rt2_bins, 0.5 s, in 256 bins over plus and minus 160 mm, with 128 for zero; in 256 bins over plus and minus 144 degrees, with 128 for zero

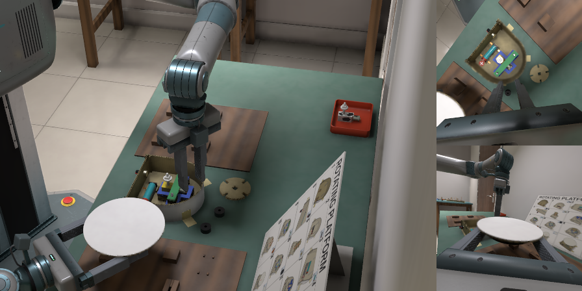R 658 -204 97, 31 95 0, 95 -31 0, 114. L 657 2 89, -1 0 -100, 25 97 0, 33. Base. Camera 1410 -852 1093, -48 61 -63, 79 61 -2

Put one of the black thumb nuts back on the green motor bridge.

0 128 128 128 128 128 128 33 161 111 102 128 128 150 188 128 128 128
